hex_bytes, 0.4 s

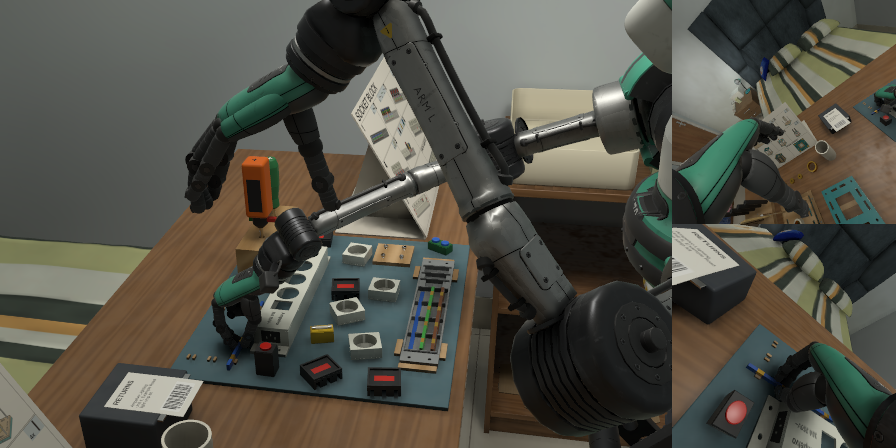R -180 751 1067, 0 100 0, -98 0 20, 0, tips 15 40 124, 23 55 125, 6 55 125, -10 41 59, -21 40 54. L -73 313 678, 0 100 1, 98 0 -20, 96, tips 15 12 123, 21 -106 124, 4 -106 125, -13 -107 122, -28 -104 102. Base. Camera 775, -1 45 89, 100 3 0

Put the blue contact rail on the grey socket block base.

8018046DC800800800FFF8008008008008008008008008007F58157D77F98197D4800800800800800800000800800800800800800800800800800800800800800800800800800
